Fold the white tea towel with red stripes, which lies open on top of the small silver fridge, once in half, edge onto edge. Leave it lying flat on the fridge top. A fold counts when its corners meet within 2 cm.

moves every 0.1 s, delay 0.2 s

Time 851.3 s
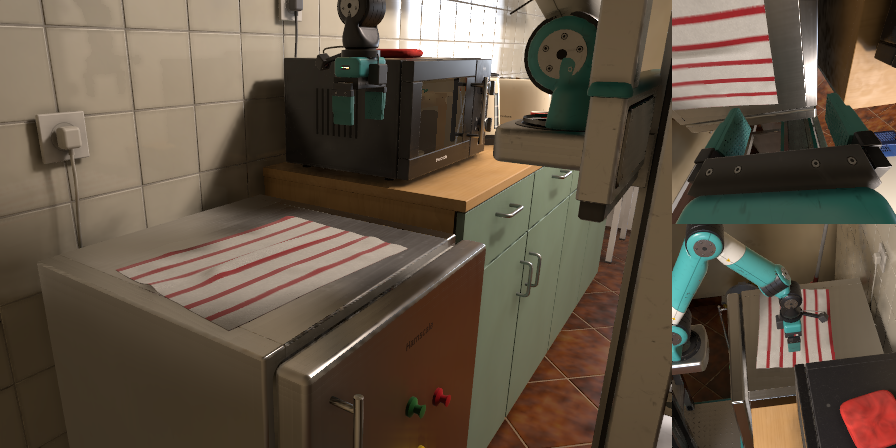C518 R514528503500600499557501582094e555419473

hold
R497502493
R493504483500501500493
R488507472
R484510463501501500495
R481512457501502500500
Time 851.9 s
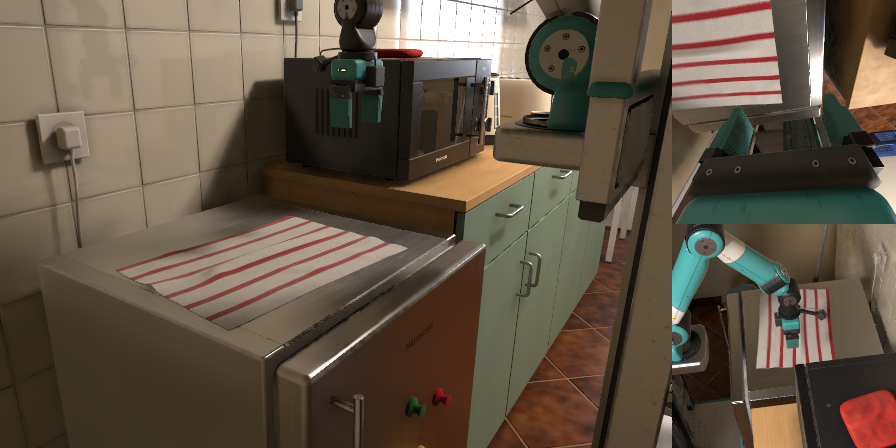C518 R513529500500600499558500582087e554419472

R480513456500502500495
R480513456500502499500
R480513455500501500495
R481514455500501500500
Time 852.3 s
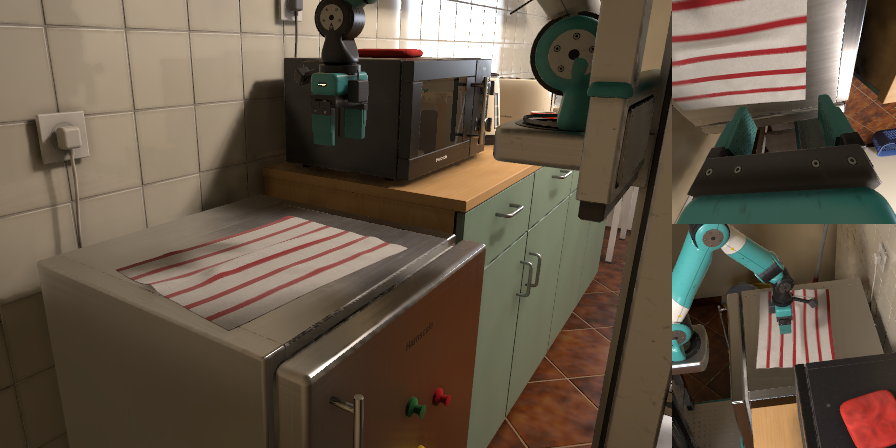C518 R504535480501600500560499580077e547421466

R480516455500502500495
R480517455501502500500
R481517457501502500495
R481518456
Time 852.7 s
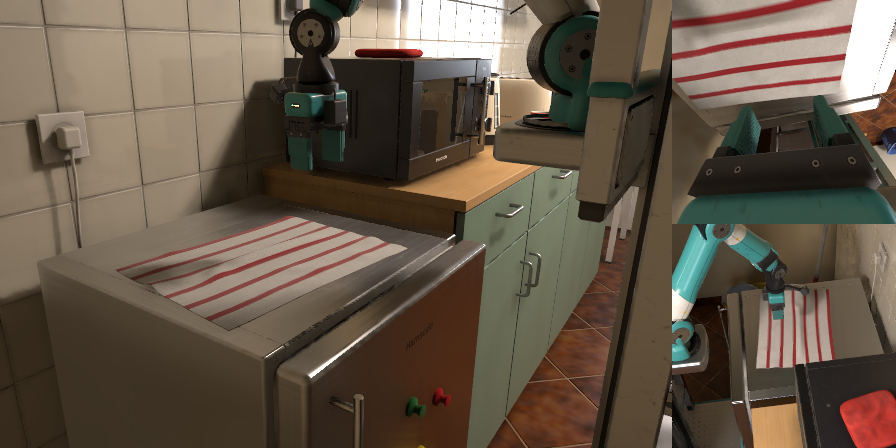C518 R495541461502600501562498578067e538425456

R481519458500501500495
R481521457500502500500
R481523458500502500500
R482524458500501500500
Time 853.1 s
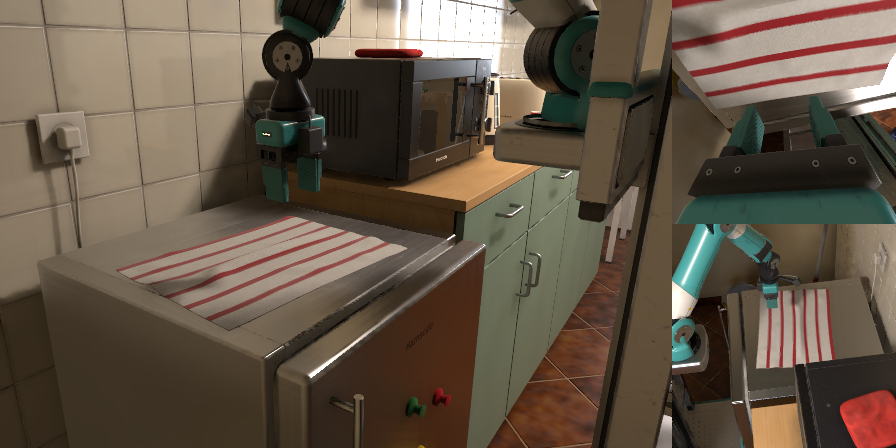C518 R487550443502600503564496577057e528432446

R483525460500501500500
R483527461
R483528462500500500497
R484527465499500500497
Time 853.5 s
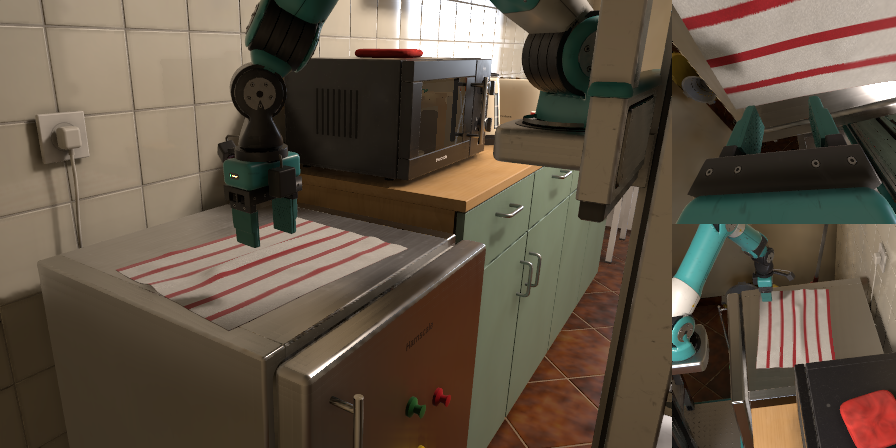C518 R479560425503600503566496575057e520443434

R487523471
R489520477
R492515482500500501500
R496508491
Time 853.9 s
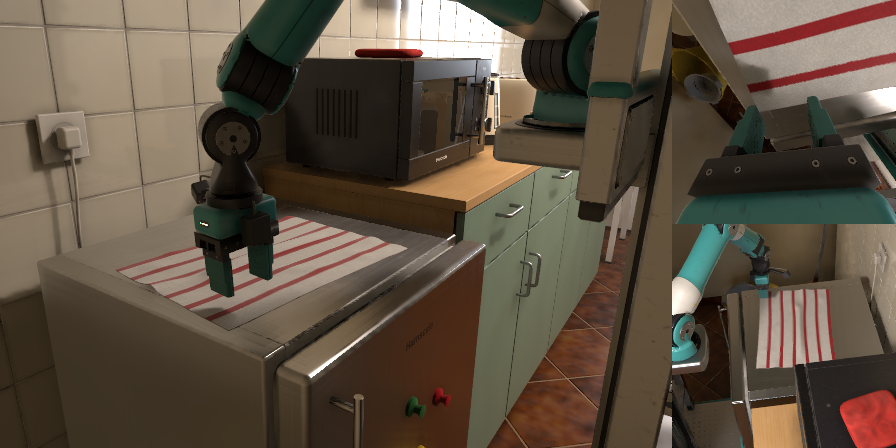C518 R472571411503600503566496575054e514456425

R499503496
hold
hold
hold
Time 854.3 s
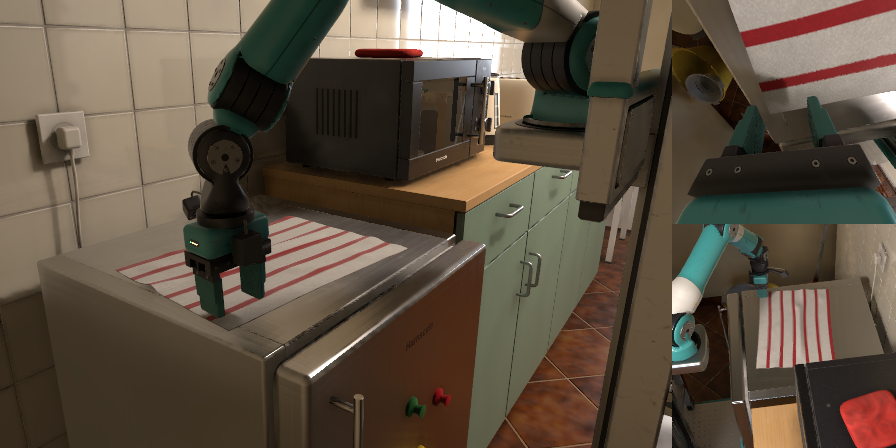C518 R471575407502600503566496575054e512461421

R499502501
R499507502
R499510503
R499511503
R499508501500499500500
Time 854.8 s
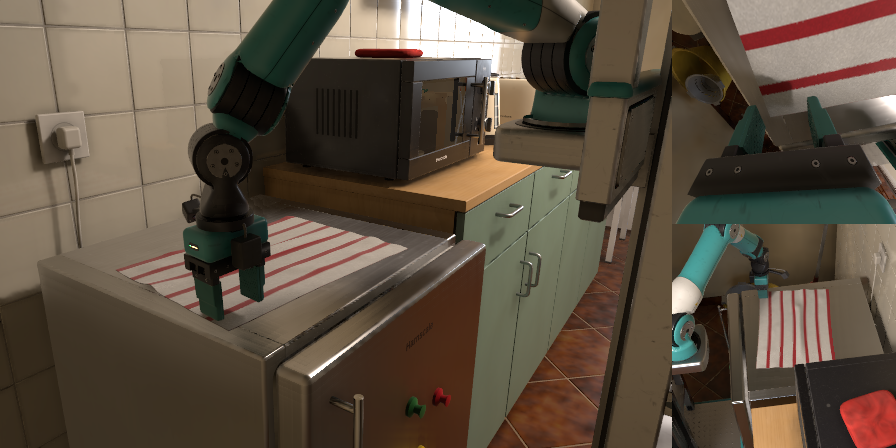C518 R470576407502600503566496575054e512462421

R500505500
R500503500
R500503500
R500503500
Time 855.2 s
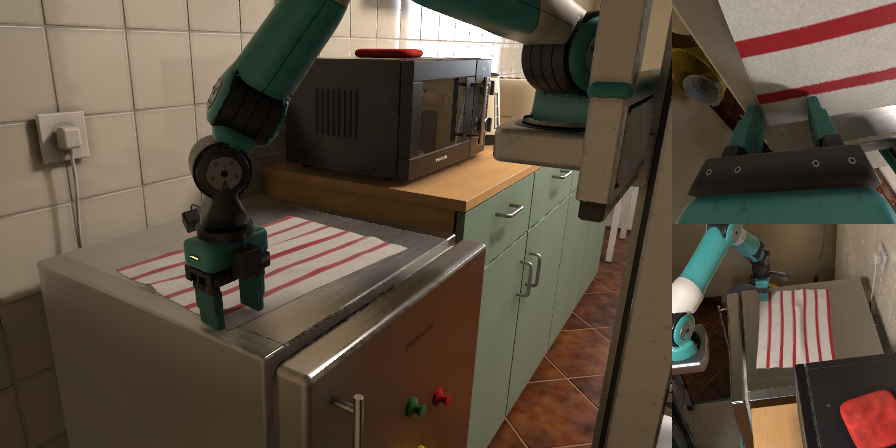C518 R470580408503600503565496576054e511465421

R500502500500500500492
R500501500
R501501501500500500490
R502502502
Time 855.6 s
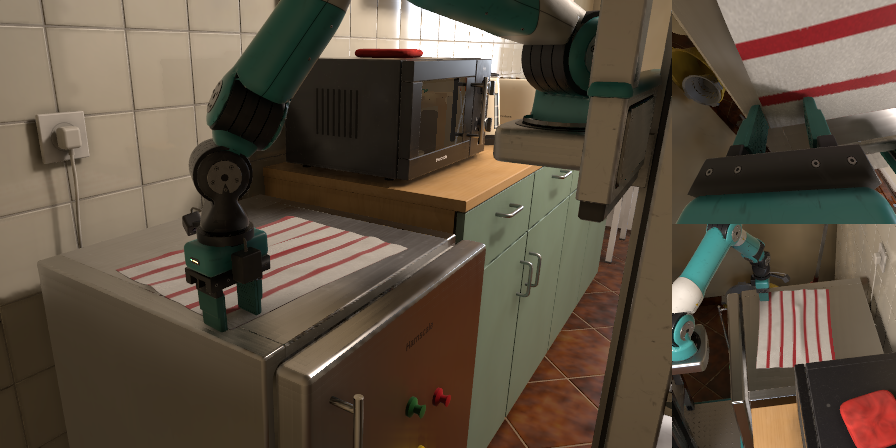C518 R470581408503600503565496576046e510466421

R502502502500500500492
R502502502
R502503502500500500490
hold
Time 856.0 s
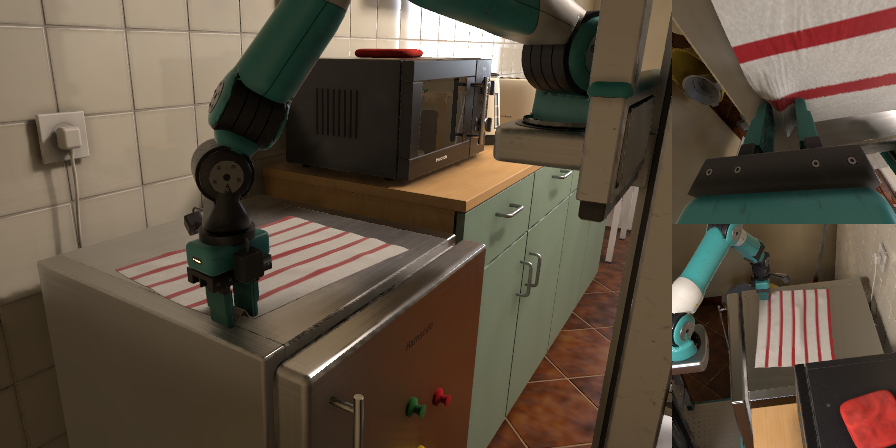C518 R471581409502600503565496576028e510466421

R502503502500500500492
R502502503
R502502502500500500495
R502503502500500500495
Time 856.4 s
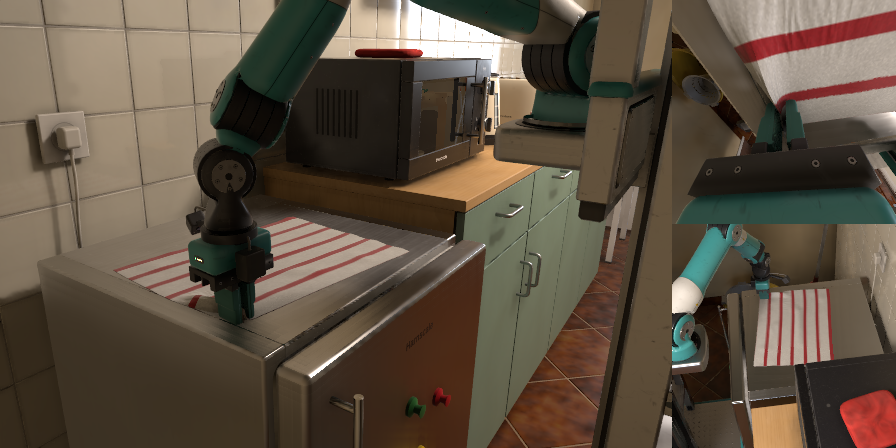C518 R471581409502600502565497576010e510465422

R502503502
hold
hold
hold
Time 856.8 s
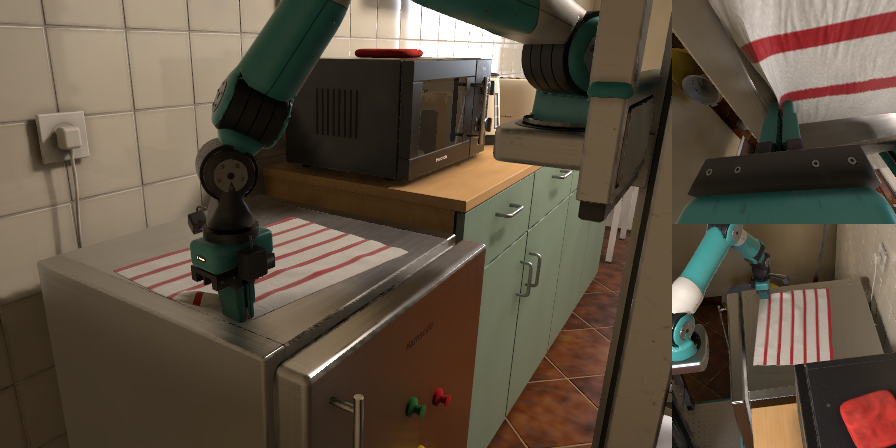C518 R472581410502600502565497576003e510465422

hold
R502494502497501502500
R503485504494502506500
R504473508491502509500
R507465511489502510500
R510460516489501509500
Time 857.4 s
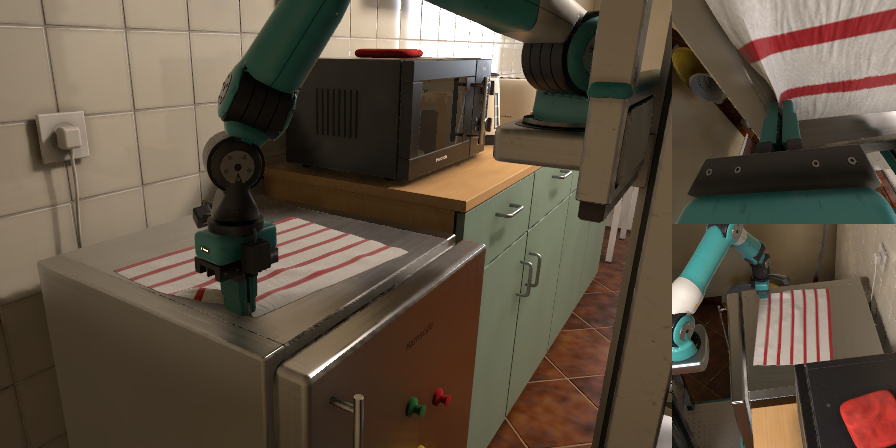C518 R472578411498600498566503575003e512461424

R512460519491500508500
R514462523493500506500
R517465526493500505500
R520471529493500506500
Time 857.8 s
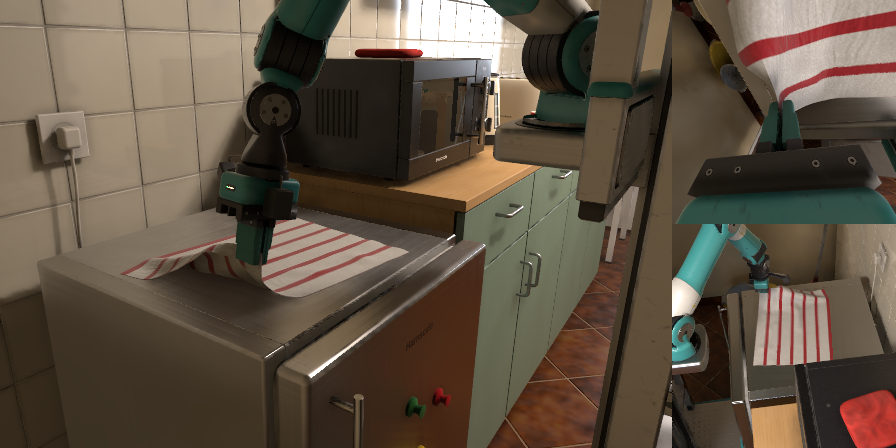C518 R476562417484597483566523572003e519444435

R523475532493500506500
R525480533493500506500
R527484534493500506500
R529488534493500506500
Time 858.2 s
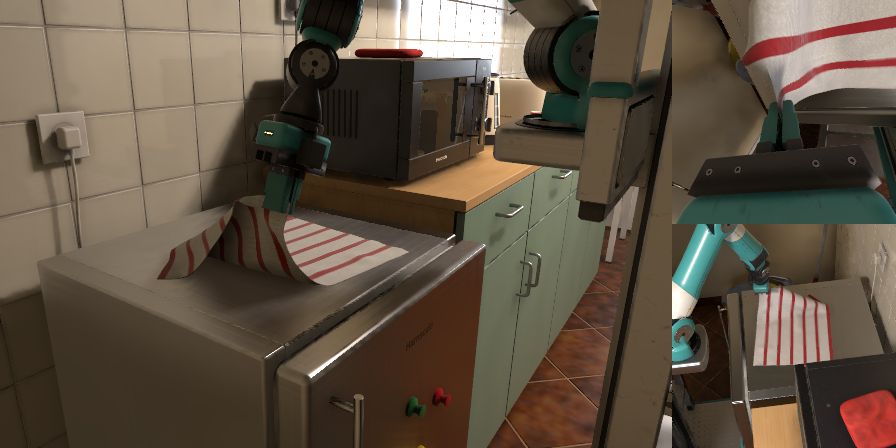C518 R485548429476593473563536569003e529431448

R529492534494500505500
R530498534496500502500
R531505533498500498500
R531514531497500494500
